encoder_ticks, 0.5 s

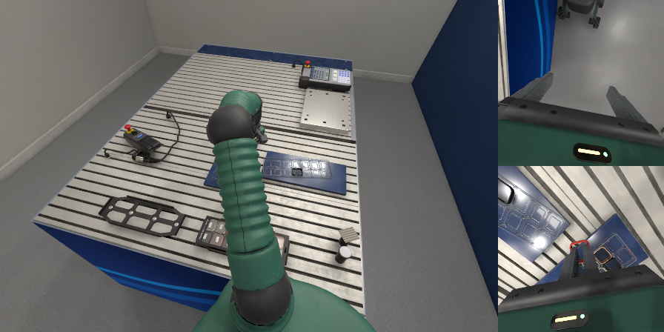R joints 58 46 -24 78 21 59 -56, 224 -699 91, 1 -1 -100, 49 87 0, 12. L joints -10 50 0 21 0 109 10, 596 100 336, 0 0 -100, 0 100 0, 110. Torso joints 642. Base. Head -74 48. Camera 55 -79 777, 18 -64 -75, -96 -27 0
2702,2574,1777,2939,2283,2719,1412,12,1935,2614,2053,2292,2045,3287,2163,110,642,0,0,2048,1201,2597

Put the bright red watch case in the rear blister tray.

2787,2638,1712,2853,2347,2768,1525,15,1935,2610,2053,2302,2045,3281,2163,110,642,0,0,2048,1202,2597
